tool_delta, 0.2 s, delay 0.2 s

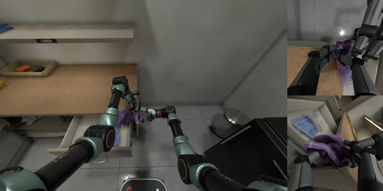R -55 648 402, -95 28 12, -20 -87 45, 41, tips 0 -30 146, 12 28 146, -12 28 147. L -70 643 469, 28 96 -3, 1 -4 -100, 0, tips 0 6 146, 12 -4 148, -12 -4 146. Base. Head 0 48. Camera 1465, 0 74 67, 100 0 0

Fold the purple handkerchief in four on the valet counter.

R499496493499500503499t500500500i500500500m500501500 L500499498t500487494i500512494m500508496 B500500500
